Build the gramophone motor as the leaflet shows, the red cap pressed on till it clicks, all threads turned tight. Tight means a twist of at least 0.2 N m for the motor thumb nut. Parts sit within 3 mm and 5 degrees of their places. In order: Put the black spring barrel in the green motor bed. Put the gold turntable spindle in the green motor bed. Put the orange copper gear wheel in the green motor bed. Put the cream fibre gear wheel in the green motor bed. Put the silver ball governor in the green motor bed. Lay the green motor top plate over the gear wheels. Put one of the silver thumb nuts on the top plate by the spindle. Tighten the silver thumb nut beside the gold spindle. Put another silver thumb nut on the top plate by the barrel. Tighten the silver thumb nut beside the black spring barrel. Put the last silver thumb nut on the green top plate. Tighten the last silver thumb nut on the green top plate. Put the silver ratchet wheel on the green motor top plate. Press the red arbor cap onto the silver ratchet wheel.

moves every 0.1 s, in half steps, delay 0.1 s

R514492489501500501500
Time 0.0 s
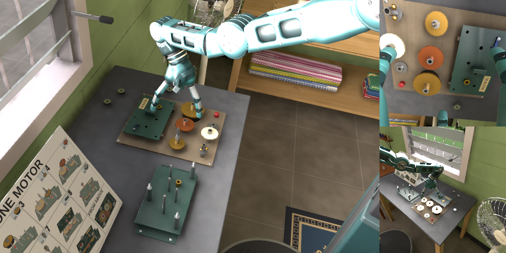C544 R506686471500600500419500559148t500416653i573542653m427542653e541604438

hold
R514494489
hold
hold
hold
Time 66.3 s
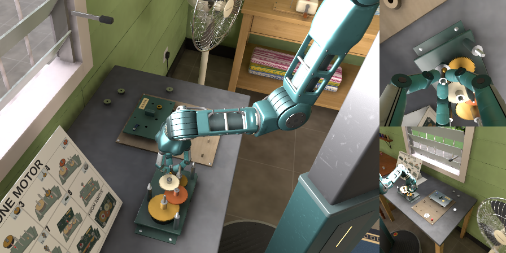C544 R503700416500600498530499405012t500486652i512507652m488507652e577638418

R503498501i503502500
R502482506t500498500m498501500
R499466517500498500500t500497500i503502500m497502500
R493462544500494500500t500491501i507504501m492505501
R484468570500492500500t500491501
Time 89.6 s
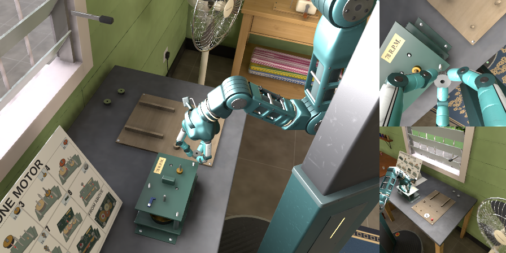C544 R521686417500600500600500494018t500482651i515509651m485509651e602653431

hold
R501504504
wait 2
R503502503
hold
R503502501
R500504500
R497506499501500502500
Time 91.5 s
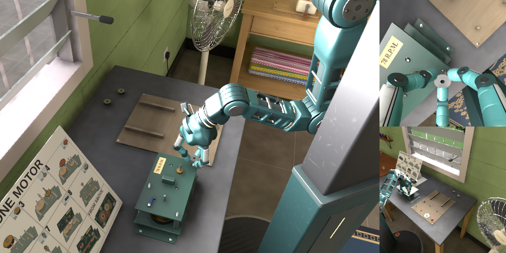C544 R519692417499600501600501494018t500482651i515509651m485509651e604653431

R503514501
R503512501
R503508501
hold
Rt500515493i481490489m518490490
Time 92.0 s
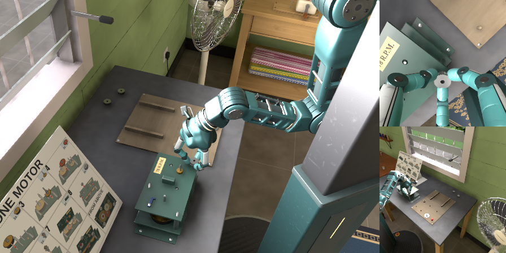C544 R520694417499600501600501494018t500482651i515509651m485509651e605653431

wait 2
R503504501500512500500
R503502501497528499500
R503502501497554499500
R503502501499578498500
R503502501502592499500i482490490m518491491
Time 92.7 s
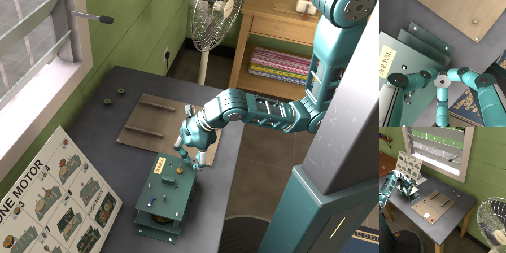C544 R520694417500600500596500473018t500483651i515508651m484509651e602653432

R503502501500596500500
R503502501500596500500
R503504501500592500500t500512494i485492492m515492492
R503502501500562500500t500505498i493497497m507497497
Rt500499500i500500499m499500500
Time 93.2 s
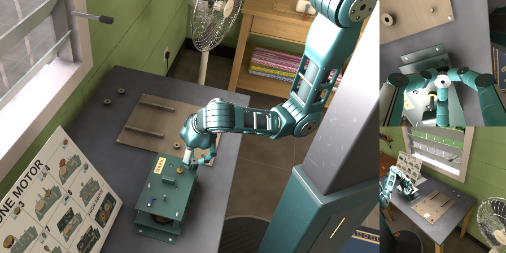C544 R520694417499600500536500407019t500483651i515509652m484509652e588654428

R503502501499470498500t500499500i501500500
R503502501499422498500t500498500i501501500m499501500
R503502501500396500500t500498500i501501500m498501500
R504502501501392502500t500497500i502501500m497502500
R504502501501392502500
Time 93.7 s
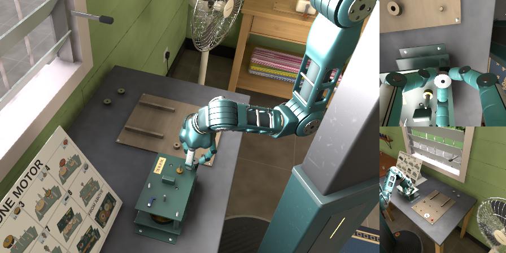C544 R520694417501600500571499430024t500480652i518510652m482510652e595654430

R503502501499394503500t500500501i499500500m501499500
R501502502499428503500t500501500
R501502502499474503500t500508497i490494495m510494495
R503504501498530501500t500503500i498499500m502499500
R504504501500578500500t500504498i494497497m506497497
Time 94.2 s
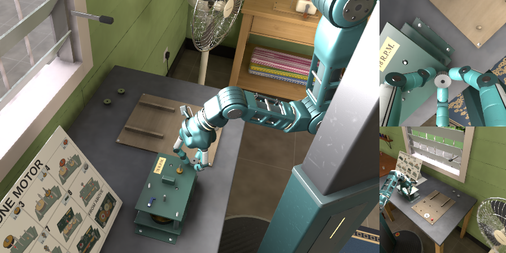C544 R520694417500600501600500494022t500480652i517510652m483510652e604653431

R503502501500602500500t500512494i485491491m516491491
R503502501500608500500t500521489i476486484m525485484
R503502501500608500500t500519490i477487485
R503500501500606500500t500516492i480489488m521488487
R501500502502572499500t500507497i492495496m509495496
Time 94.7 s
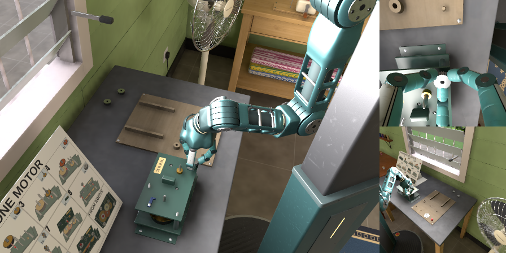C544 R520694417500600500559500419018t500482651i514508650m485509651e593654430

R501498502502526499500t500499500i501500500m499500500
R503498501500468500500t500498500m499501500
R503500501498420501500t500498500i501501500m498501500
R503502501500398500500t500498500
R503502503500394500500i500500499
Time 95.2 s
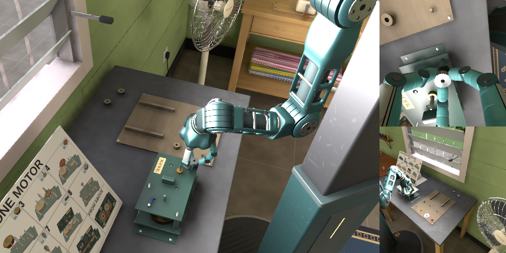C544 R520694417500600500556500417023t500480651i517510651m483510651e592654429

R503502501500392500500
R503502501499396503500t500499501i501501501m499500501
R503504501499430503500t500502501i499499502m498501501
Rt500503501
R504504501498530501500t500501500i499500500m501499500
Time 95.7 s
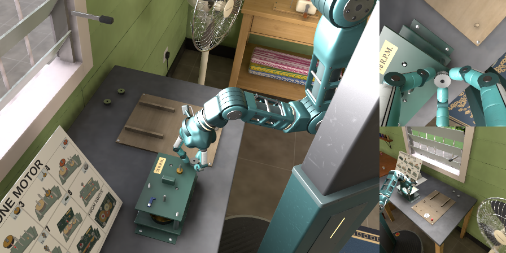C544 R520694417501600501600500491026t500479652i518510652m481511652e603653431

R504504501498578501500t500507497i491495495m511493496
R503504501500602500500t500513494i484491491m518489491
R502502499500606500500t500517492i481489489m521488489
R502500499500608500500
R501500502500606500500t500513494i485491491m516491491
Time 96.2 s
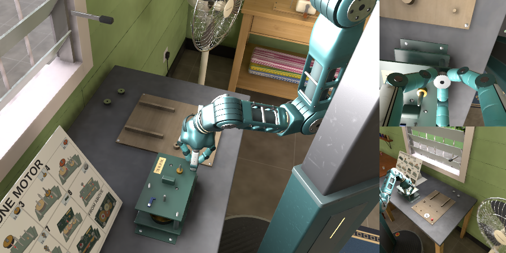C544 R520694417500600500574500433019t500482652i514508651m484509651e596654431

R501500502502572499500t500505498i494496497m507496497
R501498502502528499500t500499500i501500500m499500500
Rt500498500m499501500
Rt500498500i501500500m498501500
Rt500498499i501501499m498501499
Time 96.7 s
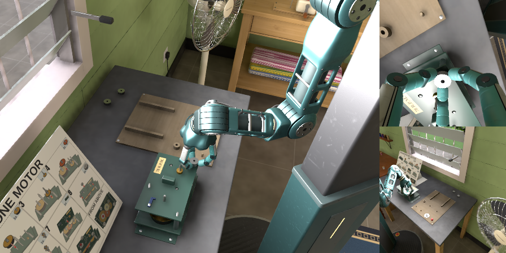C544 R520694417500600501530500405023t500480652i517510652m483510652e587654427

Rt500497500m498501499
R502502499500498500500i501501499
R504502499500464500500
R504502501500420500500
R505502503500398500500
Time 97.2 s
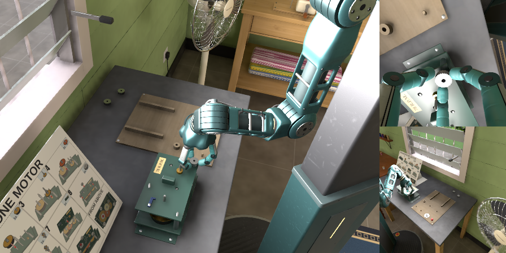C544 R519694417500600500540500408028t500477652i519511651m480511651e589654428

R505502503498394501500t500499500i501501501m499500501
R504502501498394501500i502501501
R503502501499396503500t500500501
R501502502499428503500t500504501i498499501m503498501
R501504502499474503500
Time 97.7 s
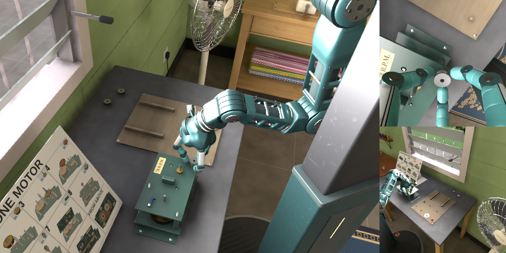C544 R520694417501600500598499482030t500476652i520511652m480512652e602653431

R503504501500530500500t500505500i497498501m504498500
R505504503500578500500t500502499i498499499m503498499
R503502501501602502500t500507497i493496496m508496496
R503502501501608502500t500510495i489494494m512493494
R502502499500608500500t500511495i489494494m513492493
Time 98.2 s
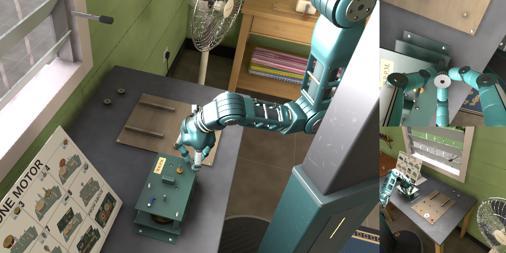C544 R520694417500600500586500449022t500481652i516509652m483510652e599654431

R502500499500604500500i490494495m512493494
R503498501500572500500t500504499i496498498m505497498
R503498501500526500500t500499500i501500500m499500500
R503498501499470498500t500498500i501501500m498501500
R503500501499422498500t500498500i502501500m498501500
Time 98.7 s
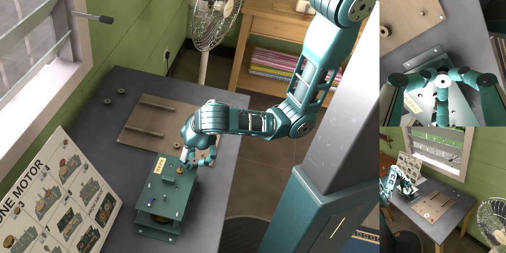C544 R520694417500600500531500405021t500482652i516509651m483510652e588654427

R503502501500398500500t500498500m498501500
R504502501501392502500t500497500i502501500m497502500
R504502501501392502500t500497500
R503504501498396501500t500502500i501500501m501499500
R501504502499428503500t500505500i498499501m504498500
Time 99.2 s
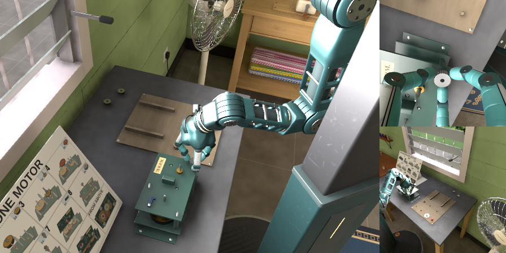C544 R520694417501600501593499463028t500477652i519511651m480512652e600653432

R501502502499474503500
R504504501498530501500t500501500i499499500m501499500
R505504503498578501500t500505498i493496497m507496497
R504504501500602500500t500510496i488493494m512493494
R503502501500608500500t500512494i486492492m514492492
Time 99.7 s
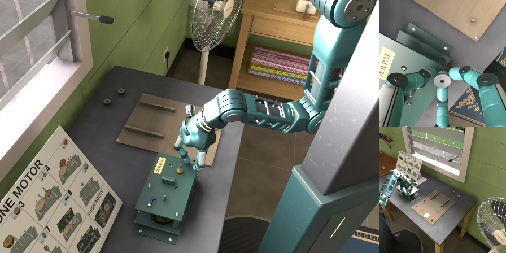C544 R520694417501600500594499467022t500481653i517510652m483510652e602653432

R503500501500608500500t500512494i488493493m514492492
R502500499502604499500t500510495i490494494m512493493
R502500499502572499500t500504499i496498498m505497498
R503498501500526500500t500499500i500500501m499500500
R503498501500468500500t500498500i501500500m499501500
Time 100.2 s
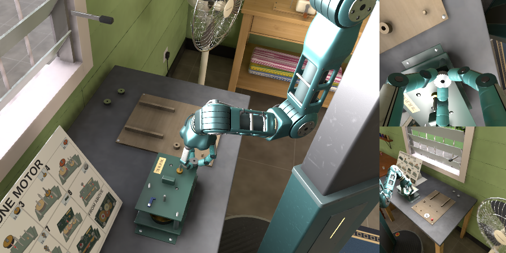C544 R520694417500600500531500405020t500482652i516509651m484509652e588654427

R503500501500422500500t500498500i501501500m498501500
R504502501499398498500t500497500i501501499m498501500
R505502503500392500500t500497500i502501499m497502500
R503502503499392503500t500497500
R503502501499396503500t500502500i500500501m500500501
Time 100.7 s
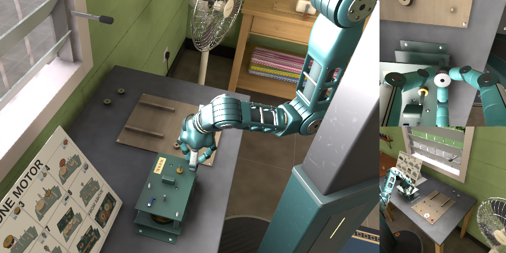C544 R520694417501600500584499445026t500478652i518510651m481511652e598654431

R501504502499430503500t500505500i498499501m503498500
Rm503498500
R504504501500530500500t500501500i499500500m501499500
R504504501500578500500t500506497i492496496m508495496
R503504501500602500500t500510495i488493493m513492493
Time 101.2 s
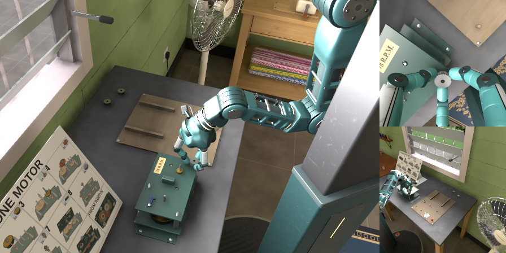C544 R520694417501600500599500484023t500481653i517510652m482510652e603653431

R503502501500608500500t500512494i486492492m515491492
R503500501500608500500t500514493i484491491m517490490
R503500501500604500500
R503500501502570499500t500505498i493496497m507496497
R503498501502528499500t500499500i501500500m499500500
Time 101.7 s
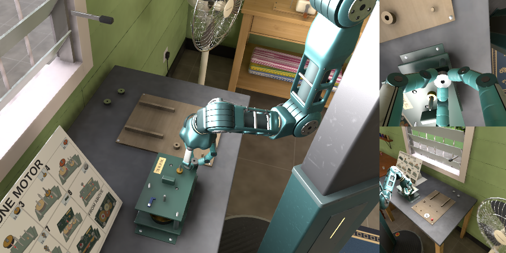C544 R520694417500600500542500409019t500482651i515509651m484509651e590654428

R503498501t500498500i501501500m499501500
Rt500498500i501501500m498501500
Rt500498500i501501500m498501500
Rt500498500
hold
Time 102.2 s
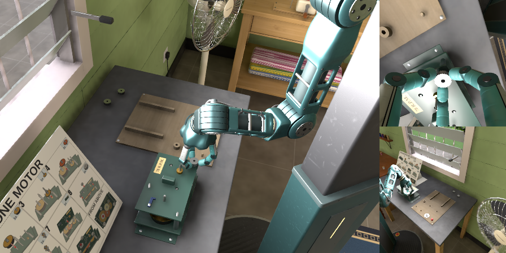C544 R520694417500600501531500405026t500479652i518510651m481511652e587654427

Rt500498500i501501500
Ri502501500m498501500
R504502499t500498501i502501501
Ri502501501
Rm499501501
Rt500499500
hold
R504502501500484500500
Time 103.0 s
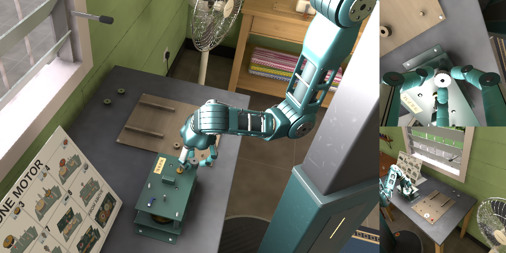C544 R520694417500600500531500405032t500476653i520512652m479512653e587654427

R504502501500442500500
R505502503498408501500
R503500503498396501500
R503500503501394502500
R503502503501392502500
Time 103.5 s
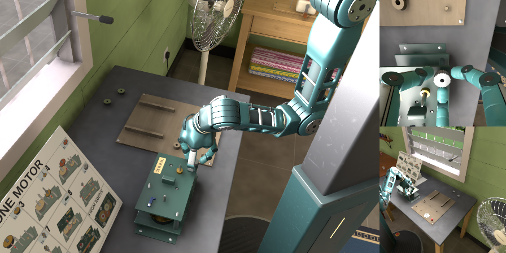C544 R520694417501600500578499437032t500475652i520512652m479512653e596654431

R503504501499408503500t500504500i496498500m504497500
R501504502499450503500t500505500m505497500
R503504501499502503500t500505500i496498500m505497500
R505504503498556501500t500502499i498499499m503498498
R505504503500592500500t500507497i491495496m510494495
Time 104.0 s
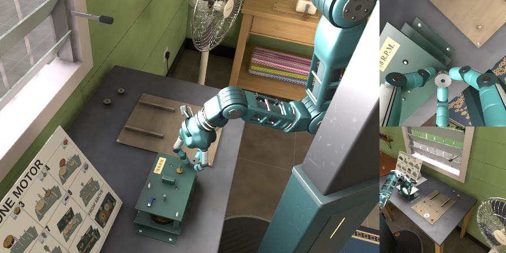C544 R520694417500600500599500490024t500480652i517510652m483510653e604653431

R503502501500606500500t500512495i485492492m515492492
R500500500500608500500t500515493i483490490m518489490
R500500500500608500500t500516493i483490490m519489489
R501500502502592499500t500509496i490494495m512493494
R501498502502550499500t500501499i498499499m502499499
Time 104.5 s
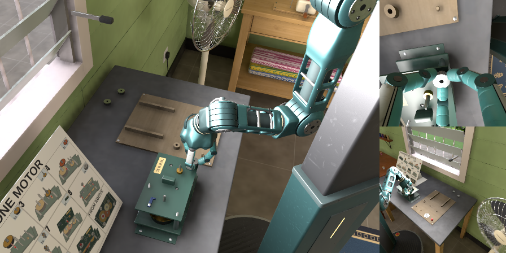C544 R520694417500600500551500414019t500481652i514508651m484509652e592654429

R501498502500500500500t500499500i501501500m499501500
R501500504499444498500t500498500i501501500m498501500
R503500503499406498500t500498500i501501500m498501500
R503500501500394500500t500497500i501501499m498501500
R503502501499392503500t500498500m498501500
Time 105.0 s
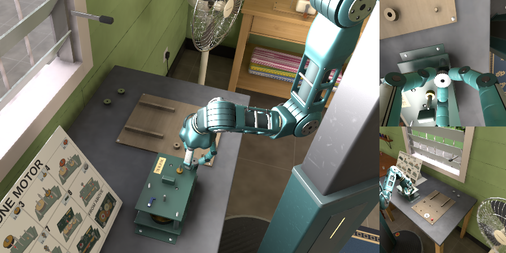C544 R520694417501600500571500430025t500478652i517510652m482511652e596654431

R504502501498392501500
R503502501499408503500t500504500i498499501m503498500
R501504502499450503500i499499501
R503504501499502503500t500504500i498499501
R504504501500556500500t500502499i497498498m504498498
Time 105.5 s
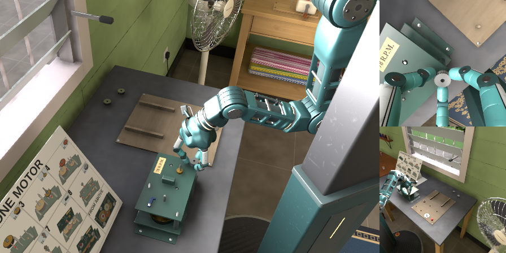C544 R520694417500600501600500494024t500480652i517510652m482510652e604653431

R504504501500592500500t500509496i487493493m513492493
R503502501500606500500t500516491i480489487m521488487
R503502501500608500500t500516492i482490489
R501502502500608500500
R501500502500592500500t500509496i490494495m512493494
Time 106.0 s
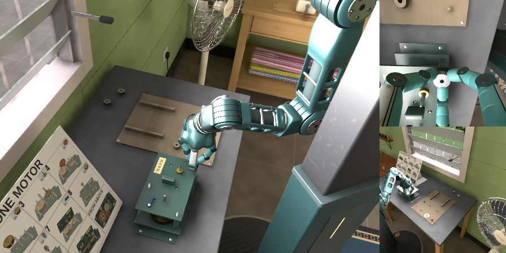C544 R520694417500600500567500426018t500482651i514508650m485509651e595654430

R503498501502550499500t500501499i498499499m502499499
R503498501502498499500t500499500i501500500m499500500
R503500501500444500500t500498500i501501500m499501500
R503500501498406501500t500498500m498501500
R503500503500394500500t500498500i501500499
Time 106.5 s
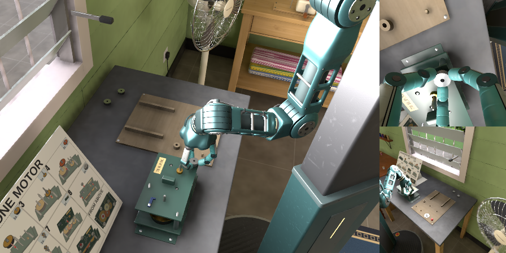C544 R520694417500600500556500417023t500479651i517510651m483510652e594654430

R503502503500392500500
R503504501498392501500
R503502501499410503500t500502501i499500502m503498501
R503502501499452503500t500503501i500500502
R503504501499502503500t500503501i499499502
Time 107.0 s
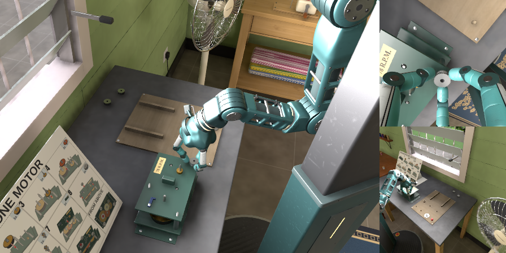C544 R520694417501600501599499488025t500478652i517510651m482510652e603653431

R504506501498556501500t500501499i499499499m502499498
R504504501500592500500t500504498i494496497m507496496
R503502501500606500500t500508496i490494494m511494494
R501502502500608500500t500511495i488493493m513492493
R501502502500608500500t500515493i484490490m519489489
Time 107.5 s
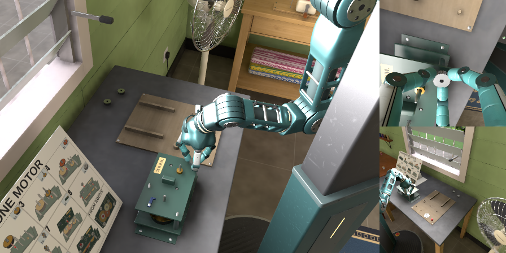C544 R520694417500600500580500441020t500480652i515509651m484509652e598654431

R501500502502590499500t500508496i490494495m511493494
R503498501502550499500t500501500i499499500m502499500
Rt500498500i501501500m499501500
Rt500498500i501501500m498501500
R503500503t500497500i502501500m498501500
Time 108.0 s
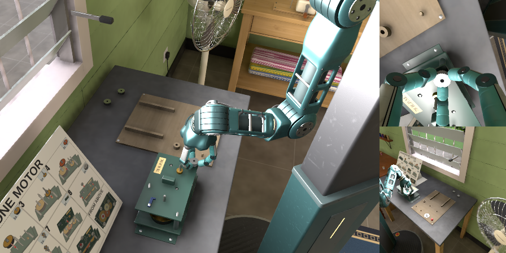C544 R520694417500600501530501405022t500480652i516509652m484509652e588654427

Rt500497500i502501500m498501500
Rt500498500
R502502499500484500500
R502502499500442500500i502501500m498501499
R503502501500406500500m498501500
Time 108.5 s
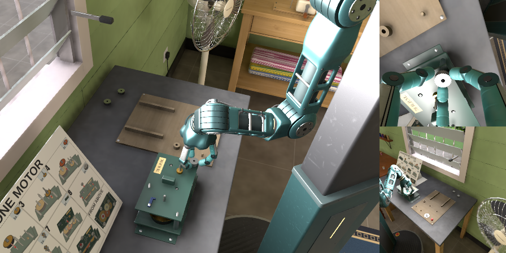C544 R520694417500600500535500406028t500477652i518511652m481511652e588654428

R503502503498394501500t500499501i502501501
R505502503498392501500i502501501
R504502501499392503500
R501502502499410503500t500504500i497498500m503498500
R501504502499452503500t500506500i496498500m504498500
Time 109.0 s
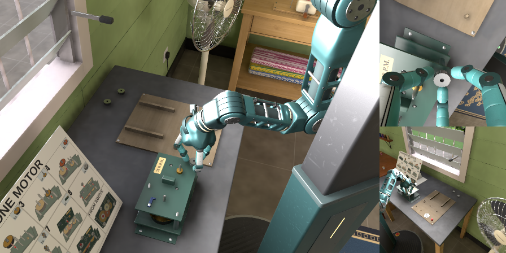C544 R520694417501600500598499481031t500476653i521512652m479512652e603653431

R503504501499502503500i496498500m504498500
R504504501500556500500t500502499i497499499m503499499
R504504501500592500500t500507497i491495496m509495496
R503502501501606502500t500512495i486492493m514492493
R503502501500608500500t500514493i484491491m516491491
